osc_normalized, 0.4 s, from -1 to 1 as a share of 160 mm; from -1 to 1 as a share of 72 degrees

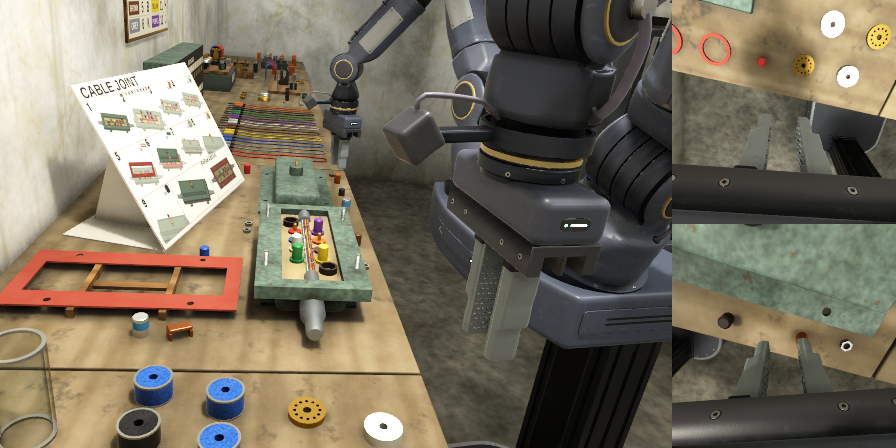R 256 -514 63, 0 1 -100, 24 -97 -1, 26. L 392 434 217, -1 0 -100, 0 -100 0, 23. Base. Camera 601 729 427, -25 -89 -38, -97 24 9

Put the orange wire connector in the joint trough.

[-0.039, -0.128, -0.082, -0.001, -0.004, -0.039, 0.54, 0.000, -0.002, 0.001, 0.000, 0.000, 0.000, 0.59, 0.000, 0.000, 0.000]
